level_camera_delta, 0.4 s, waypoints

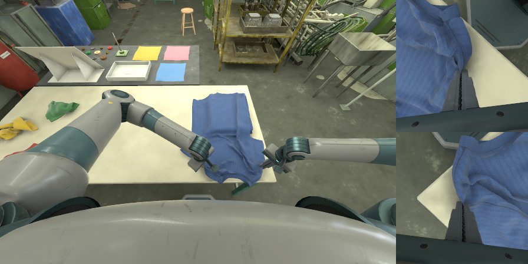R 352 703 222, -6 100 6, -67 -8 74, 2. L 23 703 228, 7 99 8, -66 10 -75, 2. Base. Head 0 58. Camera 1558, 0 85 53, 100 0 0

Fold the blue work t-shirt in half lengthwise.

R509431533495522495498 L491431526492478507498 B500500500 E497497
